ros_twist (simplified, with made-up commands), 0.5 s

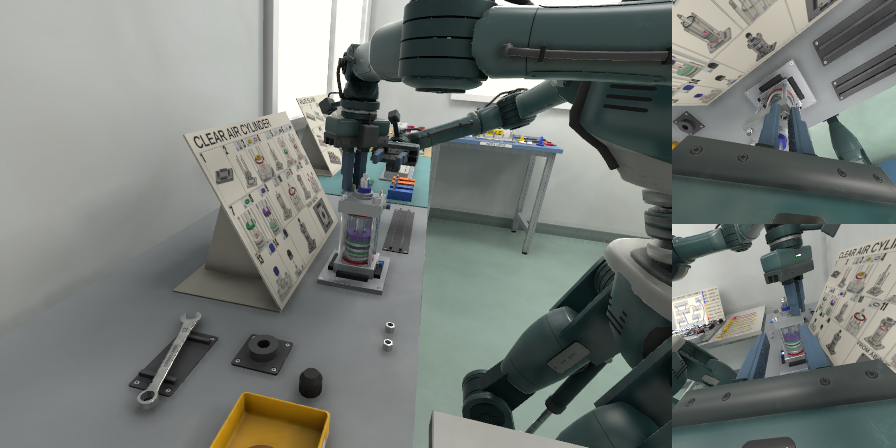R 424 -256 967, 12 99 -1, 99 -12 0, 40. L 475 -94 948, 1 1 -100, -75 -66 -1, 12. Base. Camera 376 608 1143, 16 -92 -37, -98 -20 7

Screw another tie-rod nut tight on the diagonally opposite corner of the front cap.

right_twist: {linear: {x: 0.000, y: 0.000, z: 0.000}, angular: {x: 0.00, y: 0.00, z: 0.00}}
right_gripper: {position: 0.040}
left_twist: {linear: {x: -0.001, y: -0.001, z: 0.000}, angular: {x: 0.01, y: 0.00, z: -0.01}}
left_gripper: {position: 0.027}
cmd_vel: {linear: {x: 0.000, y: 0.000}, angular: {z: 0.000}}
